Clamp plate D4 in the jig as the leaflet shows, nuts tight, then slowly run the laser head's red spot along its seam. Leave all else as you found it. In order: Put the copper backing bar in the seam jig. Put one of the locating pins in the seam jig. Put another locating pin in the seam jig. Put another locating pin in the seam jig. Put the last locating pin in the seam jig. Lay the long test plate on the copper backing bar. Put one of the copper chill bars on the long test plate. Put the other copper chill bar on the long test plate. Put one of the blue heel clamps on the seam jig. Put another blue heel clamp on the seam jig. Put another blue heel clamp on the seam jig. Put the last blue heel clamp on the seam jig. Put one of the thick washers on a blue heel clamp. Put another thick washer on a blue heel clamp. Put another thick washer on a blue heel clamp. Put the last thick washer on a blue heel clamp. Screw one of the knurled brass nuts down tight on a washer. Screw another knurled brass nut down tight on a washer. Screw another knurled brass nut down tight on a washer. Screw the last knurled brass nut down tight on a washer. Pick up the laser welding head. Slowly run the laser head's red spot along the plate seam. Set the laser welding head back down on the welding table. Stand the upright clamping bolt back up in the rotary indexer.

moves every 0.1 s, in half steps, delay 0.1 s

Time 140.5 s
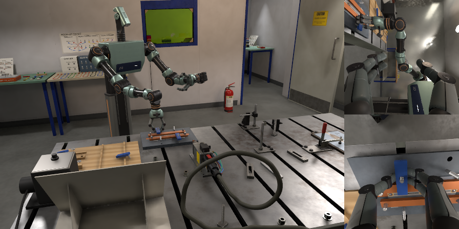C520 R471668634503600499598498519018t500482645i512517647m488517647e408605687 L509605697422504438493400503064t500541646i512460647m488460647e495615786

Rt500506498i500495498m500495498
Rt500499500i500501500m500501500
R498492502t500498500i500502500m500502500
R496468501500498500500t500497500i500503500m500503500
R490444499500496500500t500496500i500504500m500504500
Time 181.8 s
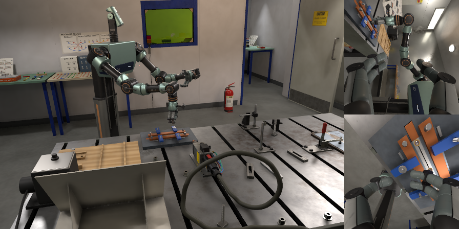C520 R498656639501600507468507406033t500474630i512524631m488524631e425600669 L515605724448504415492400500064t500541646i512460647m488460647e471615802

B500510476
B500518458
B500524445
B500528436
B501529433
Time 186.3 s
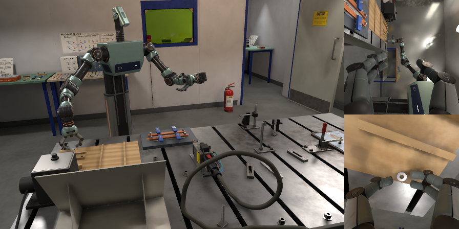C520 R345674590500600500415500448032t500475630i512524631m488524631e324602665 L507605695422504438493400503064t500541646i512460647m488460647e494615784

hold
Rt500499500m500501500
Rt500504500i500496500m500496500
Ri500495500m500495500
hold
Rt500503500i500495500m500495500
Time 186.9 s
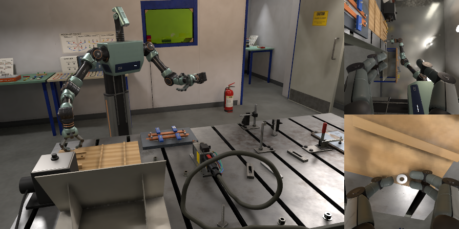C520 R345677590500600499415499448030t500476629i512523630m488523630e325602665 L508605695422504438493400503064t500541646i512460647m488460647e494615784

Ri500495500m500495500
Rt500503500i500495500m500495500
Rt500503500i500495500m500495500
Rt500504500i500495500m500495500
Rt500504500i500495500m500495500
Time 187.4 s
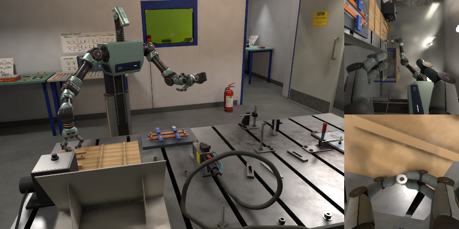C520 R345677590500600500415499448017t500481629i512515630m488515630e325602666 L508605695422504438493400503064t500541646i512460647m488460647e494615784

Rt500499500i500499500m500499500
R500500502t500501499i500499499m500499499
Rt500502498i500498498m500498498
hold
Rt500504499i500497499m500497499
hold
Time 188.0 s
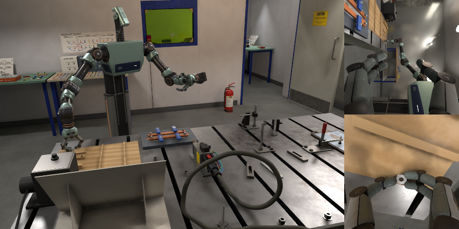C520 R345677590500600499415499448013t500482629i512513630m488513630e325602665 L507605695422504438493400503064t500541646i512460647m488460647e494615784

hold
R500468502
R502434502500498500500
R509404505500492500500
R526396514502488498500
R567426527502486498500
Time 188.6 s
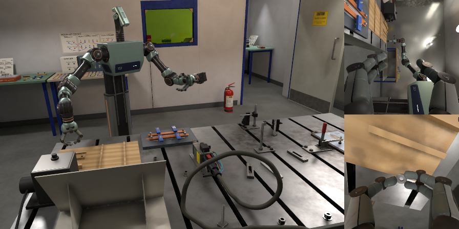C520 R346668590499600499415499447013t500483630i512512630m488512630e319598665 L507605695422504438493400503064t500541646i512460647m488460647e494615784

R604468538502486498500
R623492545502486498500
R627496545502486498500
R623498545502488498500
R623498547502488498500
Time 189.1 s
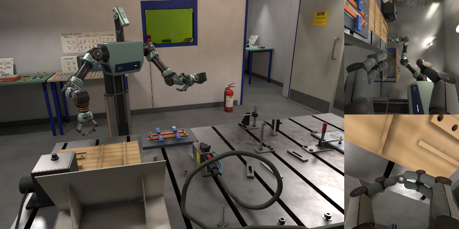C520 R372656599501600501424501435013t500483630i512512630m488512630e329605666 L508605695422504438493400503064t500541646i512460647m488460647e494615784

R623498547502486498500
R623498547502486498500
R623498547500486498500
R621500544500488500500
R623500545500488500500
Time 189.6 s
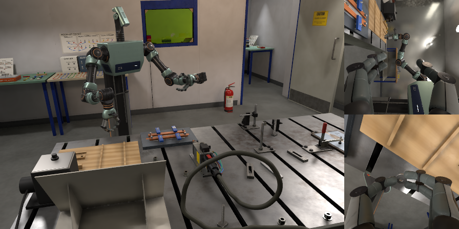C520 R405656611502600503432503426013t500482630i512512630m488512630e356617671 L508605695422504438493400503064t500541646i512460647m488460647e494615784

R621498544502486498500
R623498547502486498500
R621498544500486498500
R623498545500486498500
R621498544500488498500
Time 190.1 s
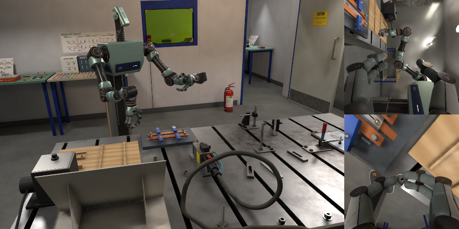C520 R438656623502600505442505419013t500482630i512512630m488512630e386616679 L508605695422504438493400503064t500541646i512460647m488460647e494615784

R619500544500488498500
R614506541501488496500
R583524531501490496500
R546542518
R515534508
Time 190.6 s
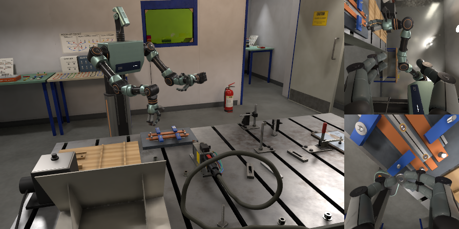C520 R468659634502600506452506413013t500482630i512512630m488512630e407604684 L508605696422504438493400503064t500541646i512460647m488460647e494615784

R502512502498500498500
hold
hold
hold
hold
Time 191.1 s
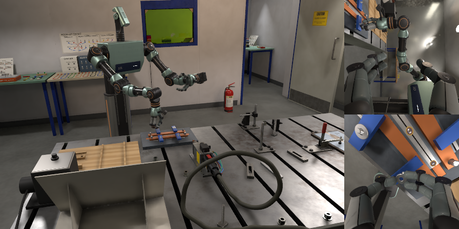C520 R471663635503600505452506412013t500482630i512512630m488512630e408604684 L508605695422504438493400503064t500541646i512460647m488460647e494615784

R496498499
R494498497
hold
hold
hold
R498496498502500500500
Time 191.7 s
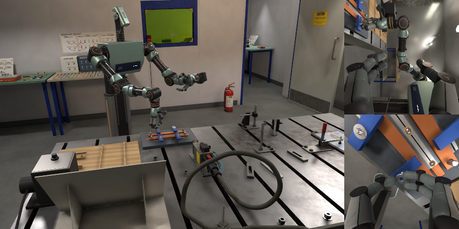C520 R470663634503600505452506412013t500482630i512512630m488512630e408604684 L508605696422504438493400503064t500541646i512460647m488460647e494615784

R501496496
R499500496502500500500
R498502500
R498502502t500504498i500499500
R497504504
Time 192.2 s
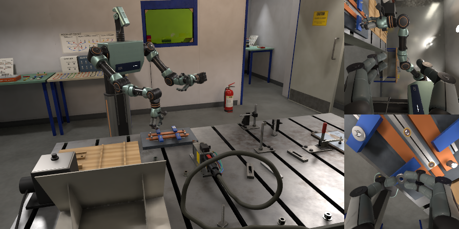C520 R471664633503600507452507413013t500482630i512512630m488512630e409602682 L508605695422504438493400503064t500541646i512460647m488460647e494615784

R496506501
R496508501
R498510502
R498512502
R498508502
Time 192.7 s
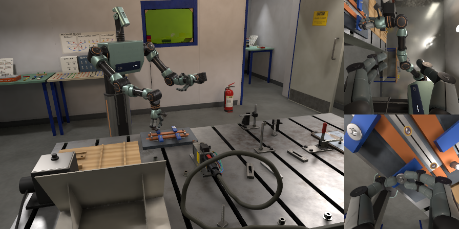C520 R471666634503600507452507413013t500483630i512513631m488512630e409602682 L508605696422504438493400503064t500541646i512460647m488460647e494615784

hold
R496498501
hold
Rt500503498m500498500
Rt500501499i500499500m500499500
Rt500499500i500501500m500501500
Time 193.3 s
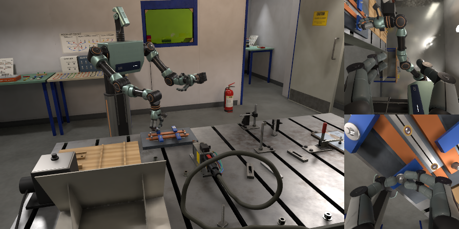C520 R471667634503600507452507413013t500483630i512513631m488512631e409601682 L508605696422504438493400503064t500541646i512460647m488460647e494615784

Rt500498500i500503500m500502500
R498494502t500496500i500504500m500504500
R498474502t500495500i500505500m500505500
R498454502t500492500i500510500m500510500
R498446502t500495500
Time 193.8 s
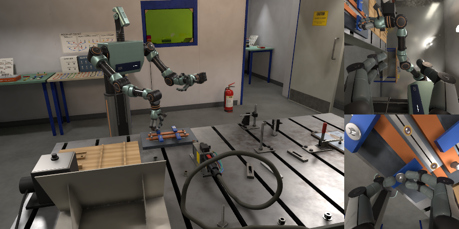C520 R471665634503600507452507413019t500479630i512516631m488516631e409602682 L508605695422504438493400503064t500541646i512460647m488460647e494615784

R496448501
R496464501
hold
hold
R498498500
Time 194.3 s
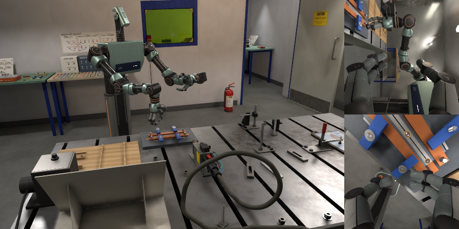C520 R471656634503600507452507413033t500474630i512524631m488524631e409602683 L508605696422504438493400503064t500541646i512460647m488460647e494615784

B501499501
B506495507
B515487519
B527479533
B537471546
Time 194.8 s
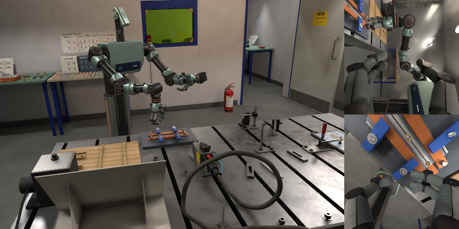C520 R474655633503600506454507411033t500474630i512524631m488524631e411602679 L510604696423504436493400503064t500541646i512460647m488460647e494615783

B544466554
B548463559
B550462562
B548463560
B543467553
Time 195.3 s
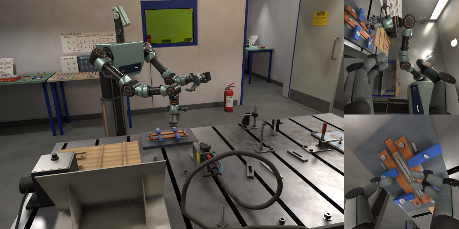C520 R504656622501600507473507404033t500474630i512524631m488524631e433601656 L526605691437504422492400501064t500541646i512460647m488460647e494615774

B535473543
B525481532
B514489519
hold
hold
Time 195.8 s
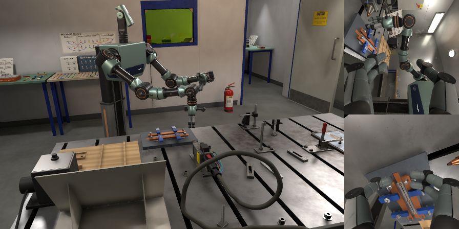C520 R527656619500600508487508401033t500474630i512524631m488524631e451602643 L539605690449504414492400500064t500541646i512460647m488460647e494615769

hold
hold
hold
hold
hold
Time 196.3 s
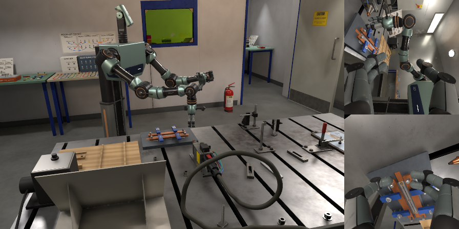C520 R526656620500600507487507401033t500474630i512524631m488524631e451601643 L539605691449504414492400500064t500541646i512460647m488460647e494615769

hold
hold
hold
R465498463500524502500
R433498427497548504500
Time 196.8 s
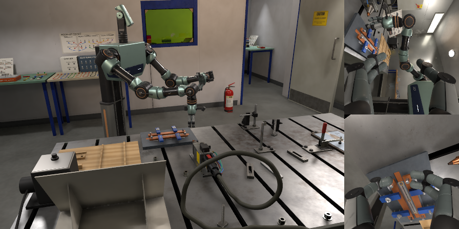C520 R526656620500600507487507401033t500474630i512524631m488524631e451602643 L539605691449504414492400500064t500541646i512460647m488460647e494615769

R413500408497560504500
R408498405497564504500
R408498405499564504500
R410498403497564504500
R412500406497562504500
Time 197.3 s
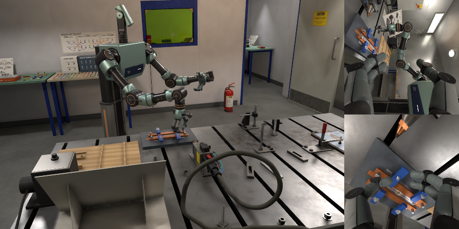C520 R506656597500600505438504422033t500474630i512524631m488524631e436612631 L539605691449504414492400500064t500541646i512460647m488460647e494615769

R408500403497564504500
R410498405498564502500
R408498403498566502500
R410498403498566502500
R412498406498564502500
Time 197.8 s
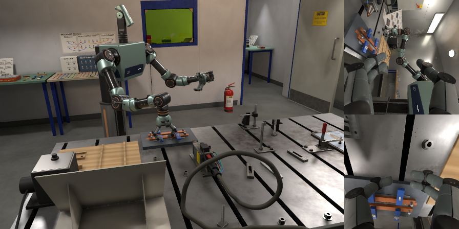C520 R485656573501600503407502464033t500474630i512524631m488524631e417613613 L539605691449504414492400500064t500541646i512460647m488460647e494615769

R412498406498564502500
R410498405498564502500
R411500410498564502500
R417508414498562502500
R443530440498542500500
